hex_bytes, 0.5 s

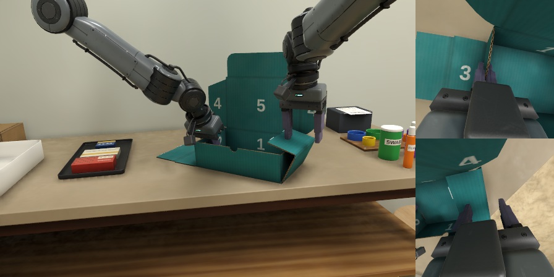R 222 212 743, 9 98 15, 84 0 -55, 62. L 9 294 902, 29 86 43, 84 -1 -55, 6. Base. Camera 317, -1 28 96, 100 4 0

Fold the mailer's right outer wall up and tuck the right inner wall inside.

7F16DA8717FD80C8004CC800800800800800800FF3800800800
